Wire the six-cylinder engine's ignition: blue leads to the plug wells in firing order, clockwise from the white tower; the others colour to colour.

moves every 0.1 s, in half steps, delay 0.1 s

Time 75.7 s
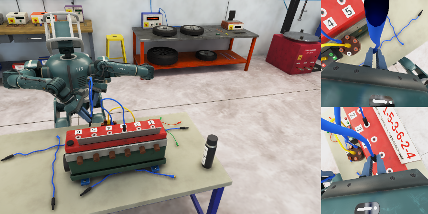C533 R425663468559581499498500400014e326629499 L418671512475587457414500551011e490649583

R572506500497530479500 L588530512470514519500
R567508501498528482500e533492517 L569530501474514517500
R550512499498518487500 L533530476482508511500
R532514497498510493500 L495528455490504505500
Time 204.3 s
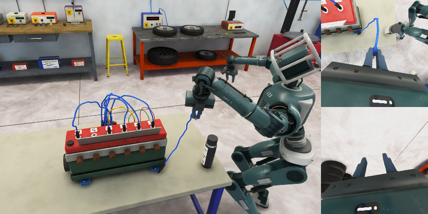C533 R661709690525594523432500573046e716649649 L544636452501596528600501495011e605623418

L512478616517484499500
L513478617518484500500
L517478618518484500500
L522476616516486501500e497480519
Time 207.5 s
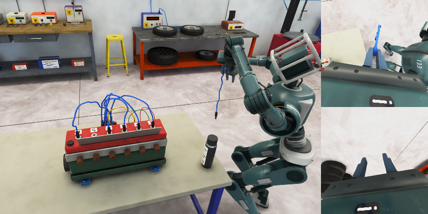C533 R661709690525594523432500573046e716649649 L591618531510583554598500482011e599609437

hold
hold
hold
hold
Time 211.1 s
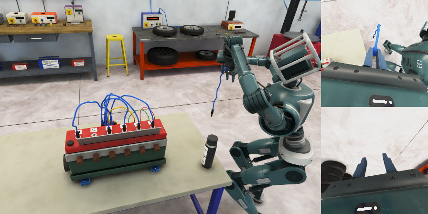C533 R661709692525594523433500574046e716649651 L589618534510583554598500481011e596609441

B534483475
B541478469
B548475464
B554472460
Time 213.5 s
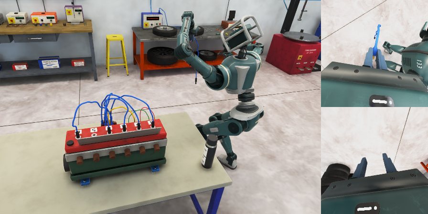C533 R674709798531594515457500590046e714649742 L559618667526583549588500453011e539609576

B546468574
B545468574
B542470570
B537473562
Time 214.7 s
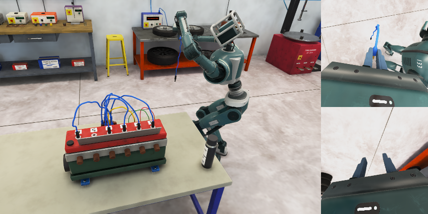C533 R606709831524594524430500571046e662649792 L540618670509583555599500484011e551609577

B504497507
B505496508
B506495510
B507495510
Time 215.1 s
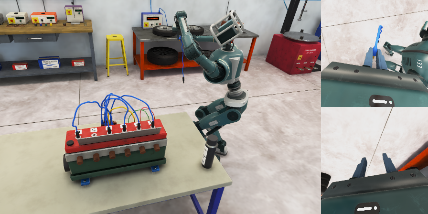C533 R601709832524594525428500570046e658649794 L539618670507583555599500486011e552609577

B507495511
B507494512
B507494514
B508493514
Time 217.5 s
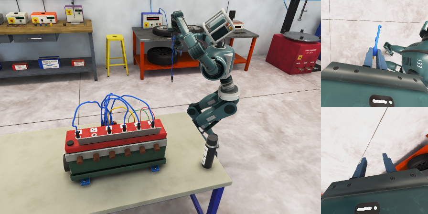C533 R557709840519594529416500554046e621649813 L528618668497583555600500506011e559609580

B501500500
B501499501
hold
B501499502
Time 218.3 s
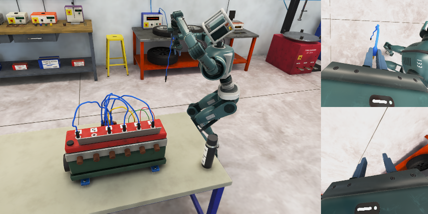C533 R554709840518594529415500553046e618649814 L527618668496583555600500507011e559609580

B502498504
B503498504
B503497505
B503497506
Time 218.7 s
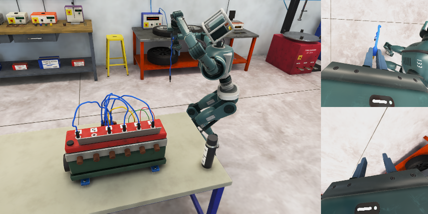C533 R552709840518594529415500552046e616649815 L526618668495583555600500508011e559609580

B503497506
B504497506
B504497506
B504497507
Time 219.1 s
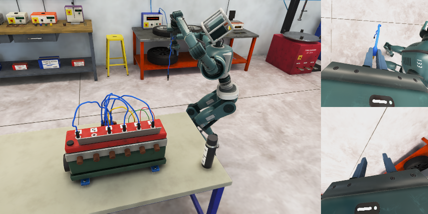C533 R548709840517594530414500551046e612649817 L525618668494583555600500510011e560609581

B504497507
B504497507
B504497507
B505496508
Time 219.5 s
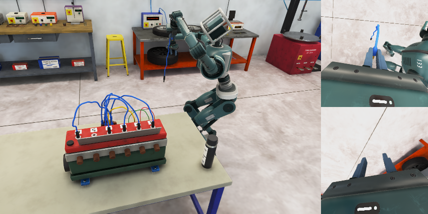C533 R543709840517594530413500549046e608649818 L524618667493583555599500512011e561609581

B505496508
B505496508
B504497508
B504497508
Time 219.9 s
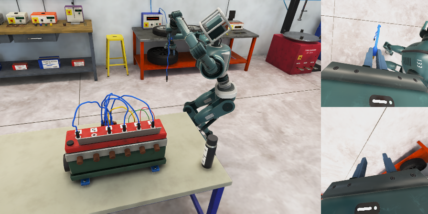C533 R538709840516594530412500547046e603649819 L523618667492583555599500514011e561609581

B504497507
B505496507
B505496507
B504496508
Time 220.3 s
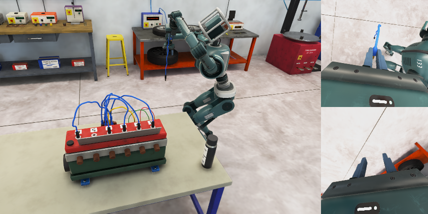C533 R533709840515594531411500545046e599649821 L522618666491583554599500516011e562609582

B504497507
B504497507
B504497506
B503497507
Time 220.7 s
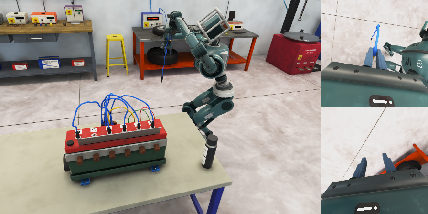C533 R528709840515594531410500543046e595649822 L521618666490583554598500518011e563609582

B503497506
B503497506
B503498505
B503498505
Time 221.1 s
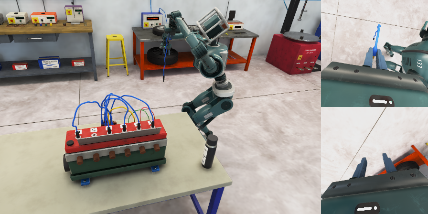C533 R524709840514594531409500542046e591649823 L520618666489583554598500520011e563609582

B503498504
B503498504
B502498504
B502499503
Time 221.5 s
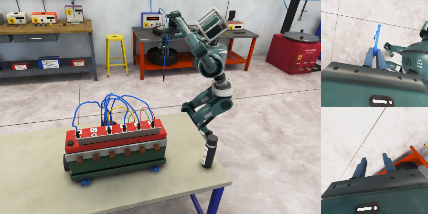C533 R521709839514594531409500541046e588649823 L519618665488583554598500521011e563609583

B501499503
B501499502
hold
B501499501
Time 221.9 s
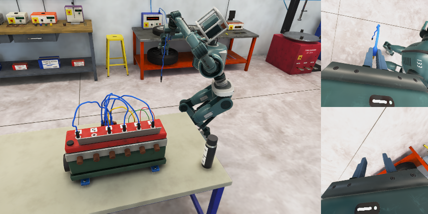C533 R520709839514594531408500540046e587649824 L519618665488583554598500522011e564609583

hold
B502498504
B507494513
B516488527
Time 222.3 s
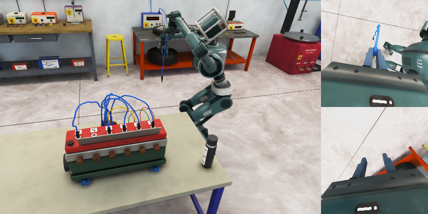C533 R517709839513594532408500539046e584649824 L519618665487583554597500523011e564609583

B525482541
B533476553
B539472564
B543469571
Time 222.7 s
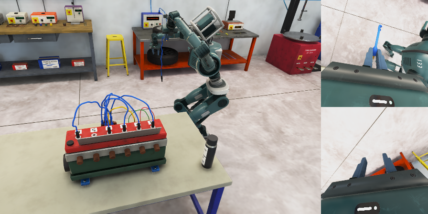C533 R485709833508594533403500525046e553649828 L511618661479583551593500537011e568609587

B546467576
B547467577
B546468576
B543470571
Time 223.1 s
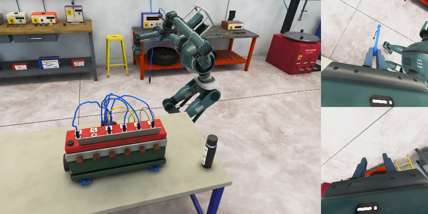C533 R438709815501594534400500503046e506649825 L501618653469583545583500556011e573609593

B539473563
B532477553
B525482542
B516487528
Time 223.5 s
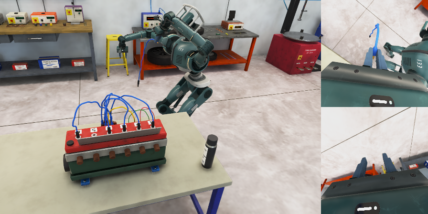C533 R406709796496594534401500487046e472649817 L495618646462583540572500569011e576609598

B507494513
B502498503
B500500501
B501499503
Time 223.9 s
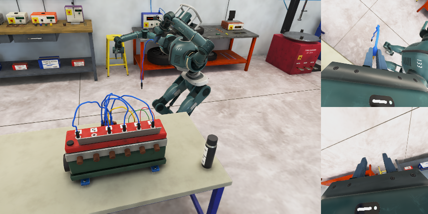C533 R402709792495594534401500485046e467649815 L494618644461583539571500571011e576609599

B503498505
B504497506
B505496507
B505495509
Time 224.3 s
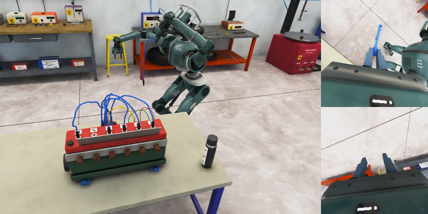C533 R399709790494594534401500483046e464649814 L494618644460583538570500572011e576609600

B506495510
B506495511
B507495512
B508494513
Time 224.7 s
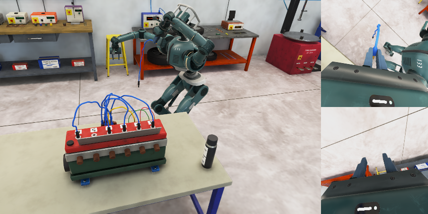C533 R394709785493594534402500480046e458649811 L493618642459583537567500574011e577609601

B508494513
B508493514
B508493515
B509493515
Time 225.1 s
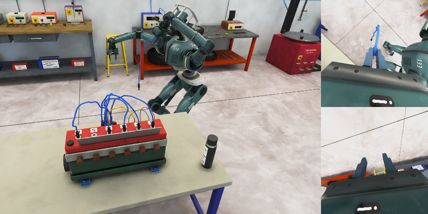C533 R387709779492594533403500476046e450649808 L492618640458583535564500577011e577609602

B509493515
B509493515
B509493515
B509493515
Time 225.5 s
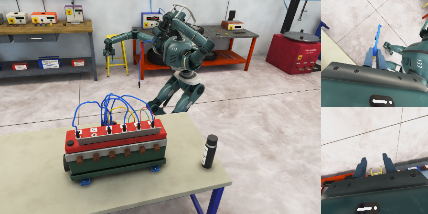C533 R380709772490594533404500472046e441649803 L491618638456583533561500579011e578609604

B508494514
B508494514
B507494513
B507494512
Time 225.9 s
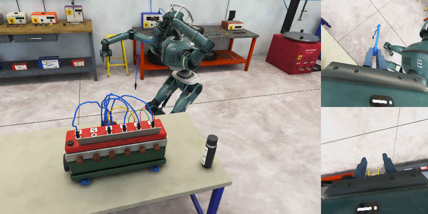C533 R373709766489594533405500468046e434649799 L490618636455583532558500582011e578609605

B507495511
B506495510
B505496510
B504496508
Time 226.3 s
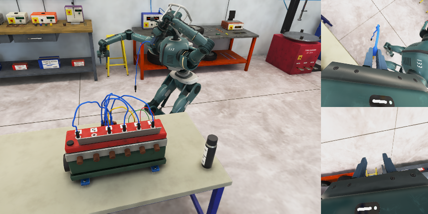C533 R369709760488594532406500465046e428649796 L489618634454583530555500583011e578609606

B504497507
B503497505
B503498504
hold
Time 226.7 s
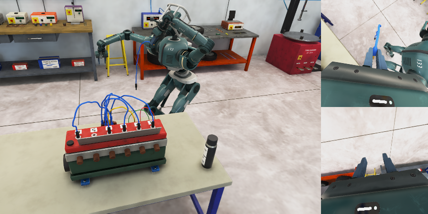C533 R366709758488594532407500464046e425649794 L488618634453583529554500584011e578609607

hold
B500500501
hold
B501499501
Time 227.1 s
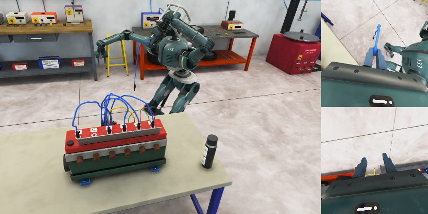C533 R366709757487594532407500463046e424649793 L489618633453583529553500585011e578609607

B501499502
B501499503
B502499503
B502498503
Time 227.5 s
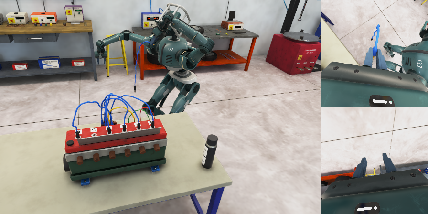C533 R365709756487594532407500463046e423649793 L489618633453583529553500585011e578609607

B502498503
B502498504
B503498505
B503498505
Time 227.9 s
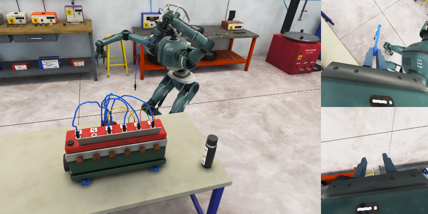C533 R364709754487594532408500462046e421649791 L488618632453583528552500585011e578609608

B503498505
B503497506
B504497506
B504497506
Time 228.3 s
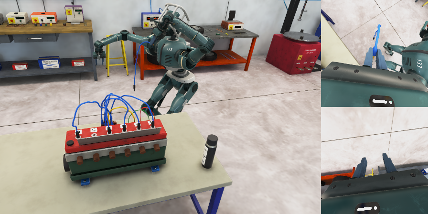C533 R361709751486594531408500460046e418649789 L488618632452583528550500586011e579609608

B504497506
B504497507
B504497508
B504496508
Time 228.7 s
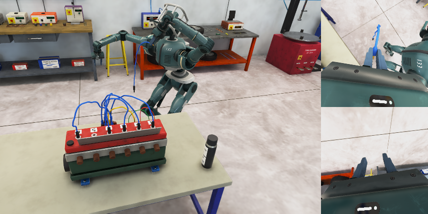C533 R359709747486594531409500459046e415649787 L487618630452583527549500587011e579609609

B504496507
B504496507
B505497508
B505497508
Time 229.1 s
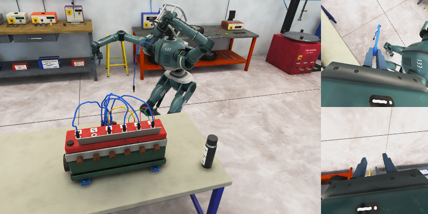C533 R356709743485594531410500457046e411649784 L487618629451583526547500588011e579609610

B505497508
B504496507
B504496507
B504496507
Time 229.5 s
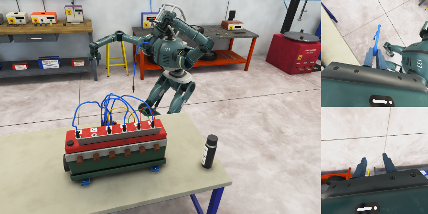C533 R353709739484594531411500455046e407649781 L487618628451583525545500589011e579609611

B504497508
B504497508
B504497507
B504497506
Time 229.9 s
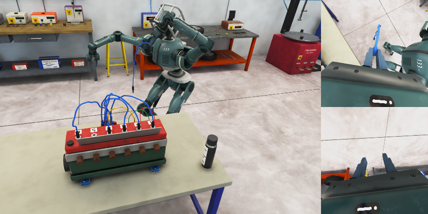C533 R350709735484594530412500453046e404649778 L487618627450583524543500590011e579609611

B504497506
B504497506
B504497506
B503497506
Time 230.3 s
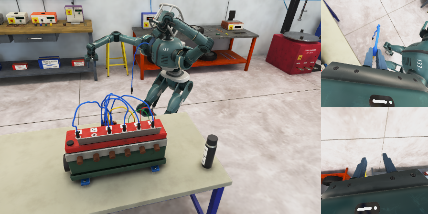C533 R348709732483594530413500451046e401649776 L486618626450583523541500591011e579609612

B503497506
B503498505
B503498504
B502498503
